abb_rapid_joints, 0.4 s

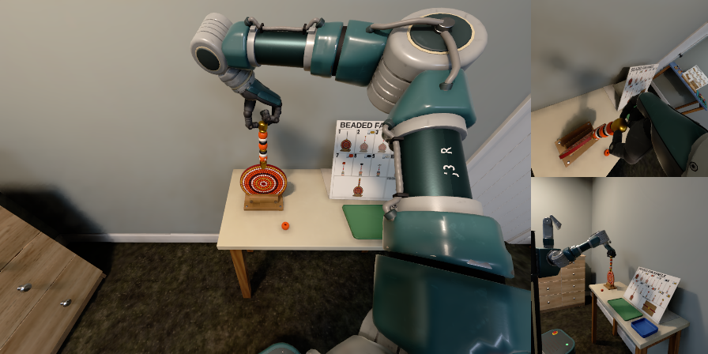R joints -52 146 64 86 92 -114 126, 557 -230 315, 0 1 -100, 6 -100 -1, 12, tips 17 28 106, 17 66 108, 6 43 72, -10 40 64, -21 39 58. Torso joints 526. Base. Head -25 42. Camera 130 -39 554, 67 -31 -67, -42 -91 0
MoveAbsJ [-51.7,146.2,64.2,86.1,91.7,-113.7,125.5], vmax, fine, tool0;
g_MoveTo 11.6;
Set_thumb [17.2,28.1,105.8];
Set_index [17.4,65.9,107.6];
Set_middle [6.4,43.5,72.0];
Set_ring [-9.5,40.1,63.9];
Set_little [-20.9,38.8,58.0];
Set_torso [526.2];
Set_base [0.0,0.0,0.0];
Set_head [-25.0,42.0];

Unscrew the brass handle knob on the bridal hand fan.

MoveAbsJ [-45.8,133.2,63.8,102.0,82.7,-91.2,88.3], vmax, fine, tool0;
g_MoveTo 0.0;
Set_thumb [18.2,35.1,103.8];
Set_index [19.4,56.9,104.6];
Set_middle [6.4,43.5,67.3];
Set_ring [-9.5,40.1,59.3];
Set_little [-20.7,39.6,54.5];
Set_base [0.0,0.1,0.0];
Set_head [-24.9,42.0];
